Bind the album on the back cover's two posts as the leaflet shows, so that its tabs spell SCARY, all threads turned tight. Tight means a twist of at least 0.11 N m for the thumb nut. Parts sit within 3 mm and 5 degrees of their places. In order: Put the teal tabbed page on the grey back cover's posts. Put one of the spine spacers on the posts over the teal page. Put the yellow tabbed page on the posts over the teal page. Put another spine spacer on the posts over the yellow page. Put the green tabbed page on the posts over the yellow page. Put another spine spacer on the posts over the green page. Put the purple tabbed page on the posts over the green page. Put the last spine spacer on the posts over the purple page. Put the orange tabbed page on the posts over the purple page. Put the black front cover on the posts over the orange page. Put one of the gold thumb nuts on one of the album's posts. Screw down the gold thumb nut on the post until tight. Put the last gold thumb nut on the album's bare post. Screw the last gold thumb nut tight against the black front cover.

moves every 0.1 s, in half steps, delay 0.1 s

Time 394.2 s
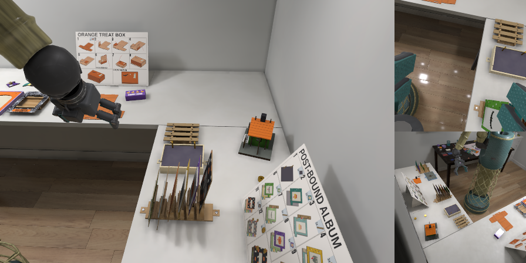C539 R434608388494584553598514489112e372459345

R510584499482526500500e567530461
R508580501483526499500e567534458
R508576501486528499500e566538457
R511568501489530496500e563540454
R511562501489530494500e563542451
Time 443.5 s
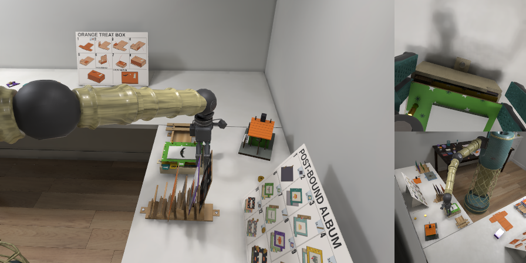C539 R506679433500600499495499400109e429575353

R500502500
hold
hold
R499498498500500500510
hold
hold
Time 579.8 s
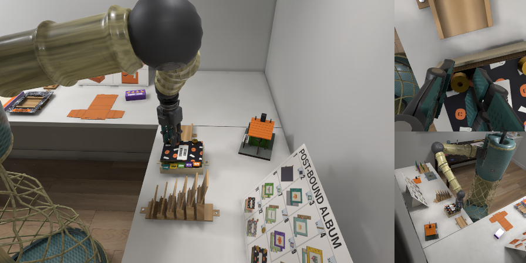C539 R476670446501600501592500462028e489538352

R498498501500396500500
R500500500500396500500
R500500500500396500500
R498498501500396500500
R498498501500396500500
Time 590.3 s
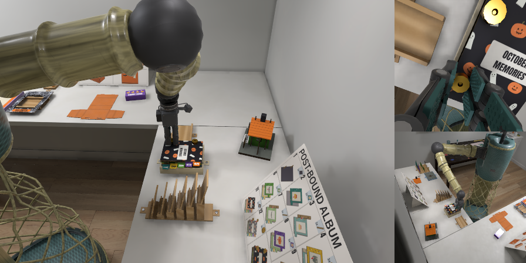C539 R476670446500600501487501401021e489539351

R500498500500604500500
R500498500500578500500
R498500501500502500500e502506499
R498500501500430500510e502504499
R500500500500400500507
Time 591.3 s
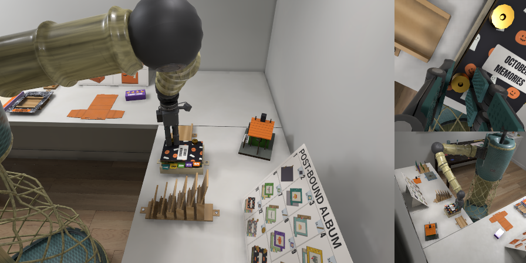C539 R476670446500600501536501407028e489539352

R497500500500396500500
R498500501500396500500
R498498501500396500500
R500498500500396500500
R500500500500396500500
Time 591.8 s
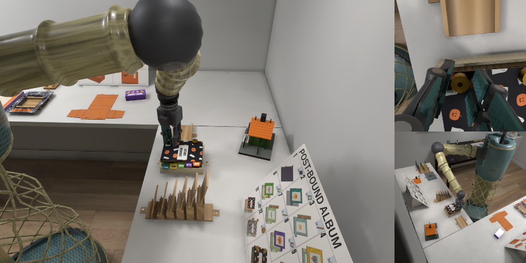C539 R476670446500600501597500476028e489538352

R498500501500394500500e500502497
R498500501500396500500
R498500501500396500500
R500498500500396500500
R498498501500396500500
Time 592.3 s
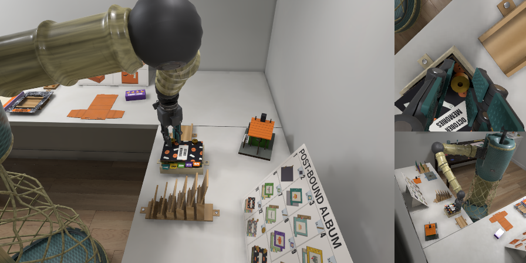C539 R476670446500600501574499567028e489538352

R498498501500396500500
R498500501500396500500
R500500500500396500500e502504496
R500498500500396500500
R500498500500396500500
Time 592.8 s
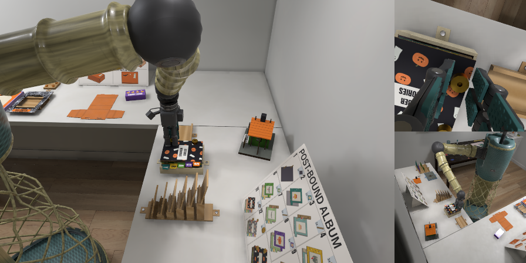C539 R476670446500600501487499599028e489538352

R498500501500396500500
R498500501500396500500
R498500501500396500500
R498498501500398500500e500504500
R498498501500424500500
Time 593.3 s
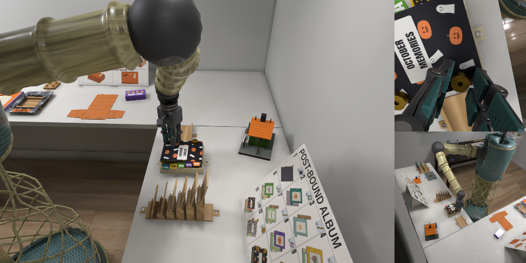C539 R476670446500600501411500546028e489537353

R500500500500464500500
hold
hold
R497498500500508500490
R497498500500542500500
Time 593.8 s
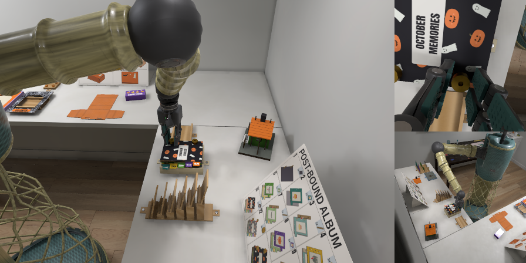C539 R476670446500600501403500523028e489538352

R500500500500582500500
R500500500500600500500
R500500500500604500500
R500500500500604500497e500504497
R500500500500604500500
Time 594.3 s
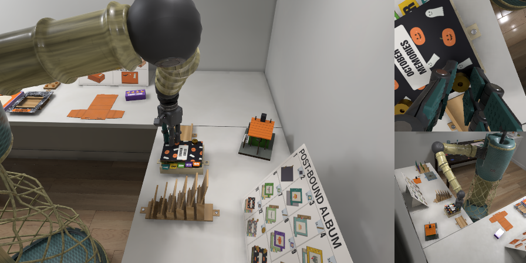C539 R476670446500600501447499585021e489538352

R500500500500604500500
R498500501500604500500
R498500501500604500500e502506499
R498500501500604500500
R498500501500604500500
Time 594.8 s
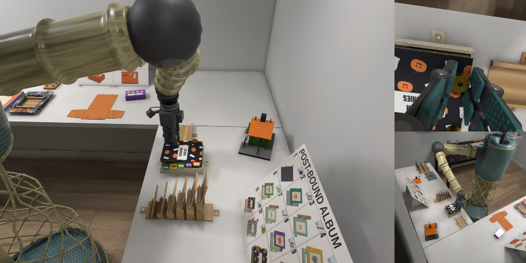C539 R476670446501600501540499592020e489538352

R498500501500604500500
R498500501500604500500
R500500500500604500500
R500500500500604500500e500506494
R498500501500604500500
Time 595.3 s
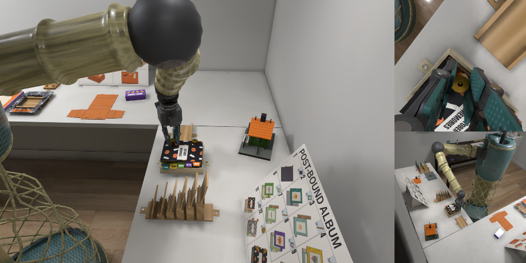C539 R476670446501600501598499520020e489538352

R498500501500604500500
R498500501500604500500
R498500501500604500500
R500500500500604500500
R500500500500604500500e502506493
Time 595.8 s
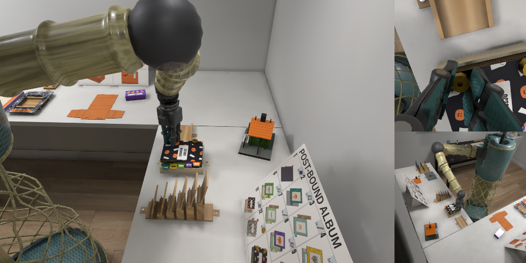C539 R476670446501600501572500430020e489538352

R500500500500604500500
R498500501500604500500
R498500501500606500500
R498500501500604500500
R498500501500604500500e500504494
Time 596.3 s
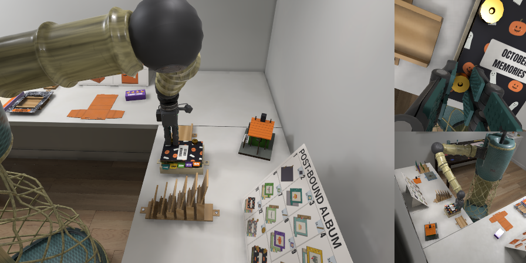C539 R476670446500600501483501401020e489539351

R500500500500604500500
R500500500500566500500
R498500501500484500500
R498500501500422500507
R498500501500398500500
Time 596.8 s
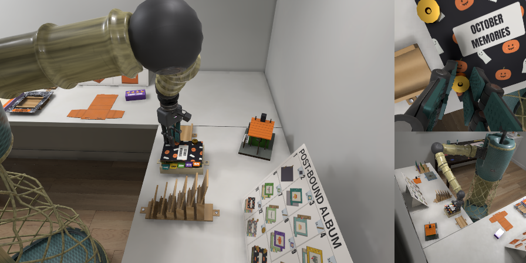C539 R476670446500600501447501415020e489539351

R500500500500394500500e500500500
R500498500500396500500
R500498500500396500500
R498500501500396500500
R498500501500396500500
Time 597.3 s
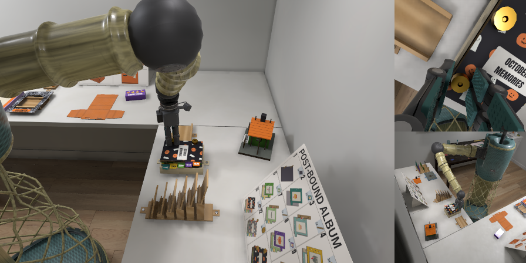C539 R476670446500600501540500408028e489539352

R498500501500396500500e502502496
R500498500500396500500
R499500498500396500500
R498500501500396500500
R498500501500396500500
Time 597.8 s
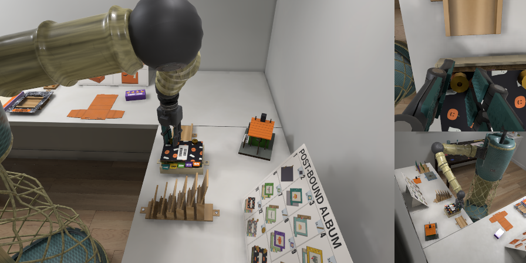C539 R476670446500600500598500480028e489538352

R498498501500396500500
R499498498500396500500e500504494
R500498500501396502500
R500500500501396502500
R498500501500396500500
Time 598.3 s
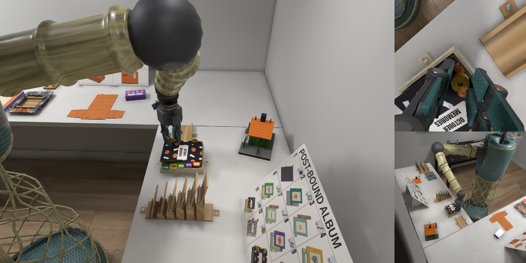C539 R476670446500600501572499570028e489539352

R498500501500396500500
R498498501500396500500
R498498501500396500500
R498500501500396500500
R500500500500396500500
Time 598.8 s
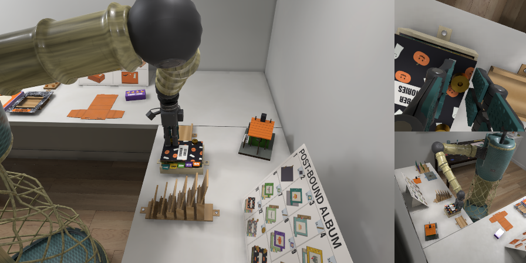C539 R476670446500600501483499599028e489537353

R500498500500396500500e500502497
R498498501502396499500
R498500501502396499500
R498500501500398500500
R498500501499430498500
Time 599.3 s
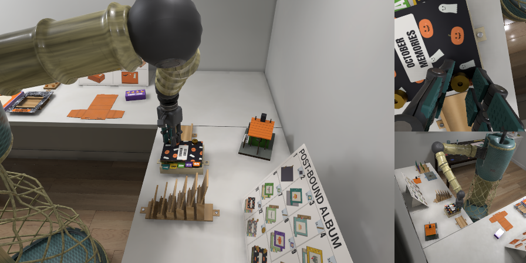C539 R476670446500600501410500543028e489537353

R498498501499472498500
hold
R500500500500500500500
hold
R500500500500504500491
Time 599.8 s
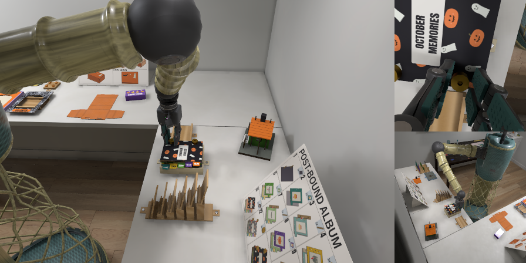C539 R476670446501600501402501522028e489537353

R500498500500536500500
R500498500500576500500e500506494
R500500500500598500500
R497500500500602500500
R498498501500604500496
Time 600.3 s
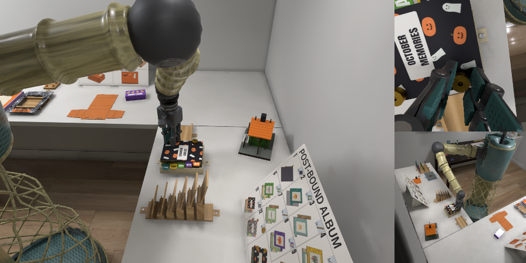C539 R476670446500600501429500570021e489538353

R498498501500604500500
R498500501500604500500e502504493
R498500501500604500500
R498498501500604500500
R498498501500604500500
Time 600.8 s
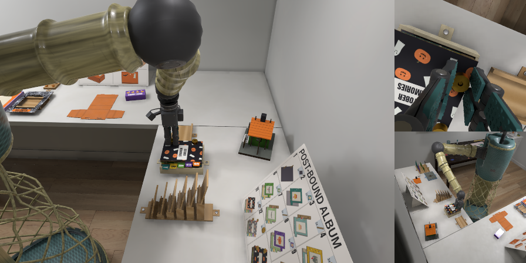C539 R476670446500600500517499598021e489538352

R498498501500604500500
R498498501500604500500
R498498501500604500500e500504494
R498498501500606500500
R498500501502606499500
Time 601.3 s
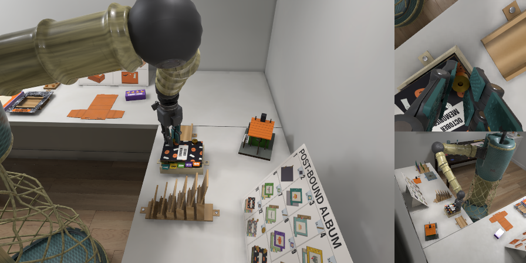C539 R476670446500600500591500542021e489538352

R500500503500604500500
R500498503500604500500e502506496
R500498503500604500500
R500500500502604499500
R500500500502604499500
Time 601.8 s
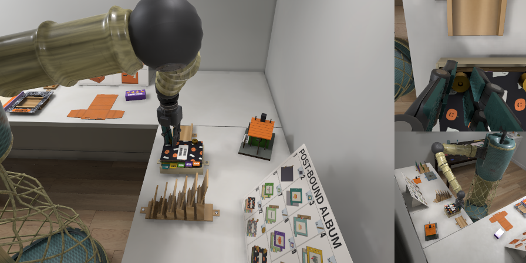C539 R476670446500600501586500448021e489539352

R500500500500604500500
R501500502498604501500
R500500500500604500500e500506497
R500500500499604498500
R500500500500604500500
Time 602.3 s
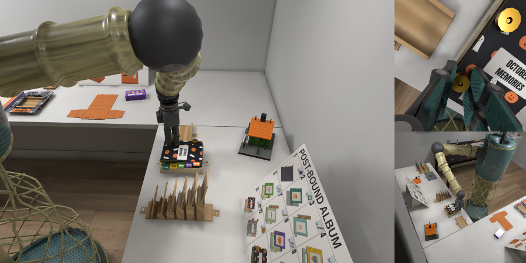C539 R476670446500600501506501400021e489540351

R500500500500604500500
R500500500500606500500
R500500500500580500500
R500500500500500500500e500502500
R500500500499428498510e502506499
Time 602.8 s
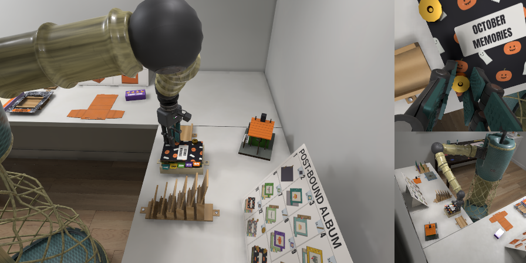C539 R476671446500600501433501426021e489540351

R500500500499400498507
R500500500500394500500
R498498501500394500500
R498498501500394500500
R498498501500394500500
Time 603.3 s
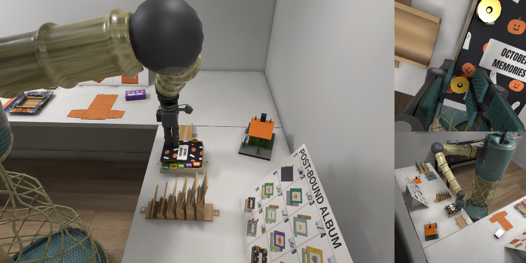C539 R476671446501600501519501402028e489539351

R498500501500396500500
R500500500500396500500e500502500
R500500500500394500500
R497498500500394500500
R497498500500394500500
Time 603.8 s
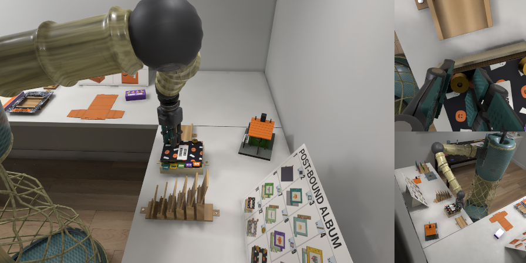C539 R476671446500600501592500461028e489539352

R498500501500394500500
R498500501500394500500e500500500
R500498500500396500500
R500498500500408500500
R498500501500446500500
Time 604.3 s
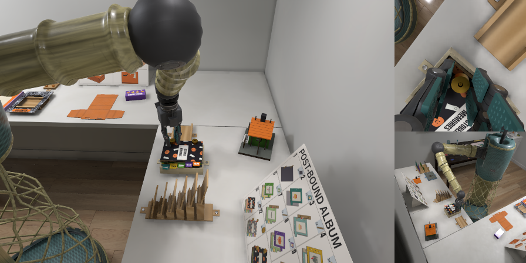C539 R476670446500600501584499554028e489538352

R498500501500482500500
hold
hold
R500500500500516500490
R500500500500532500500
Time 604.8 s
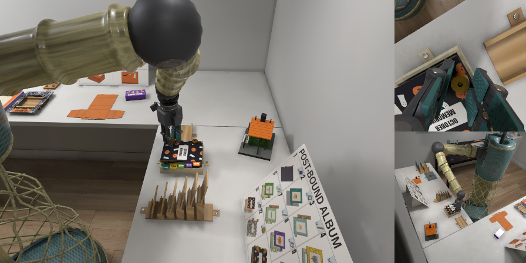C539 R476671446500600501576499565028e489538352

R498498501500538500500
R500498503500538500500e502506496
R500498503500538500500
R498498501500538500496
R498498501500538500500
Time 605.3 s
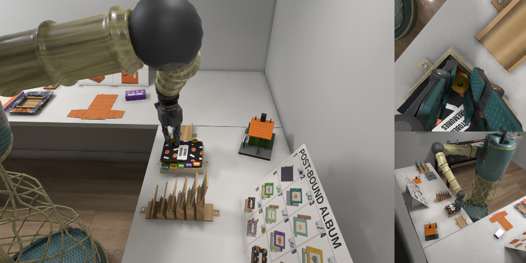C539 R476671446500600501594500535021e489539352

R500498503500538500500
R500498503500538500500
R500498503502538499500
R498498501502538499500
R500498500500538500500
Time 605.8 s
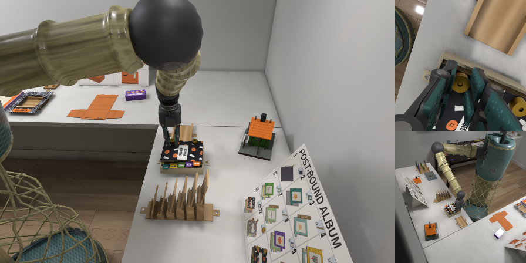C539 R476671446500600501600500501021e489539352

R500498503500538500500
R500498503500536500500
R500498503500528500500
R500498503500520500500
R498500501500494500500
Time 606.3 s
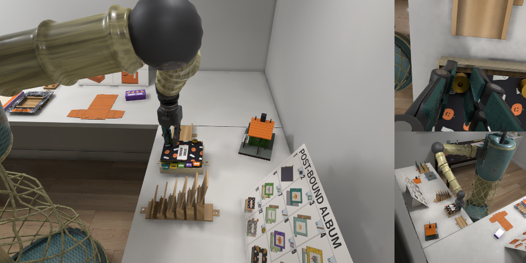C539 R476671446500600501596500471021e489539352

hold
hold
hold
hold
R500498500500500500490
hold
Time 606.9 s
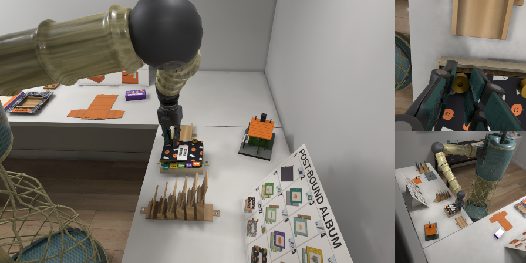C539 R476671446500600501597500475021e489538352

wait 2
R498500501500502500500
R498500501500508500500
R498500501500516500500
R498498501500518500500
R498498501500514500500
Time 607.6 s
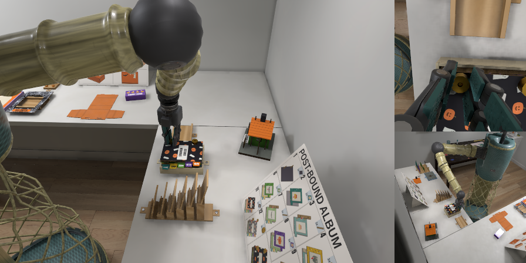C539 R476671446500600501595500468020e489538352

R498498501500508500500
hold
hold
R498498501500514500500
R498498501500524500500
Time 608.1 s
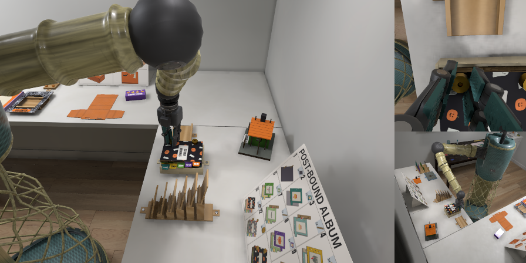C539 R476671446500600501593500463020e489538352

R498498501500518500500
hold
hold
R498498501500502500512
hold
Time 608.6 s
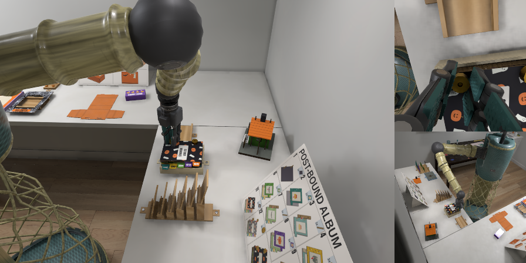C539 R476671446500600501589500454021e489538352

hold
R500500500
hold
hold
hold
R497466500
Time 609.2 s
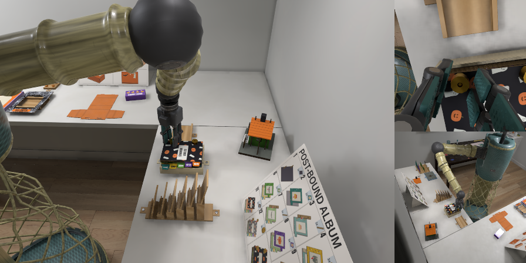C539 R476671446500600501588501453033e489538352

R497430500500500500528
R493400501
R484390500e483454459
R470396502
R460412503
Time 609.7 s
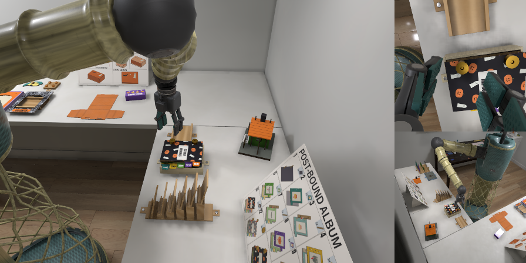C539 R474649446500600501588501453061e485527343

R456430504
R460446503
R470464502
R480478501
R491488502
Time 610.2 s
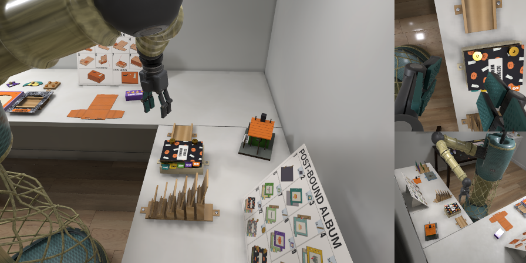C539 R464634446500600501588500453061e483520341

hold
hold
hold
hold
hold
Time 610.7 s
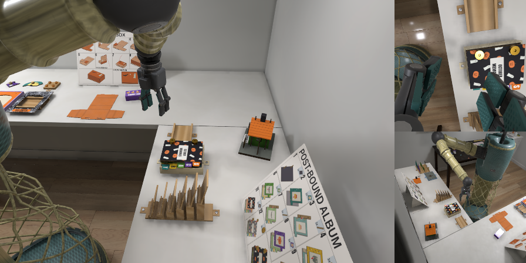C539 R464633446500600501588501453061e482520341

hold
hold
hold
hold
hold
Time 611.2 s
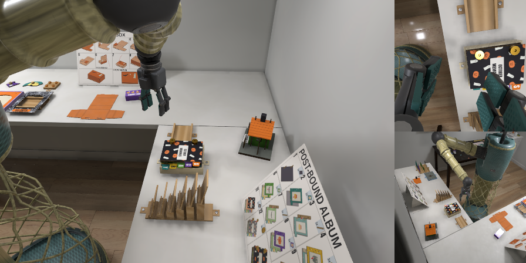C539 R464633446500600501588501453061e482520341

done
